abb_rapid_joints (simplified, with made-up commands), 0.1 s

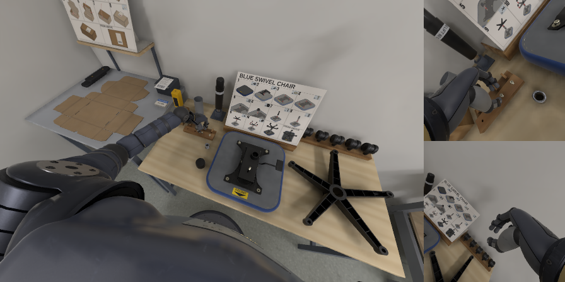R joints 65 86 -36 110 94 -61 6, 510 -385 533, 32 11 -94, 88 32 34, 17, tips 15 31 124, 23 62 125, 6 63 125, -10 40 66, -21 39 60. L joints 25 38 -35 83 44 -49 2, 581 266 63, 0 0 -100, -94 35 0, 23, tips 15 -28 124, 24 -66 125, 7 -66 125, -10 -40 66, -22 -39 59. Torso joints 730. Base. Head 21 57. Camera 116 25 728, 51 20 -84, 36 -93 0
T_ROB_R: MoveAbsJ [65.1,86.5,-35.6,110.3,94.1,-61.3,5.6], v10, fine, tool0;
T_ROB_R: g_MoveTo 16.6;
T_ROB_R: Set_thumb [14.9,31.1,124.2];
T_ROB_R: Set_index [23.4,62.3,125.1];
T_ROB_R: Set_middle [6.4,63.0,125.3];
T_ROB_R: Set_ring [-9.8,40.1,66.2];
T_ROB_R: Set_little [-21.5,39.1,59.7];
T_ROB_L: MoveAbsJ [25.0,38.0,-35.4,82.6,43.6,-48.9,1.6], v10, fine, tool0;
T_ROB_L: g_MoveTo 23.0;
T_ROB_L: Set_thumb [14.7,-28.0,123.8];
T_ROB_L: Set_index [24.0,-66.0,125.0];
T_ROB_L: Set_middle [6.7,-65.9,125.0];
T_ROB_L: Set_ring [-9.9,-40.5,65.6];
T_ROB_L: Set_little [-21.5,-39.4,59.2];
Set_torso [729.7];
Set_base [0.0,0.0,0.0];
Set_head [20.9,56.7];

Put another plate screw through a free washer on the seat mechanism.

T_ROB_R: g_MoveTo 16.8;
T_ROB_R: Set_thumb [14.9,30.8,124.3];
T_ROB_R: Set_index [23.4,62.1,125.1];
T_ROB_R: Set_middle [6.4,62.6,125.3];
T_ROB_R: Set_ring [-9.8,40.0,66.2];
T_ROB_R: Set_little [-21.3,39.1,59.8];
T_ROB_L: MoveAbsJ [24.8,37.9,-35.5,81.9,43.9,-47.9,0.9], v50, fine, tool0;
T_ROB_L: g_MoveTo 23.1;
T_ROB_L: Set_thumb [14.8,-27.8,123.8];
T_ROB_L: Set_index [24.0,-66.1,124.9];
T_ROB_L: Set_middle [6.7,-66.0,125.0];
T_ROB_L: Set_ring [-9.9,-40.5,65.7];
T_ROB_L: Set_little [-21.0,-39.4,58.7];
Set_head [20.7,56.7];
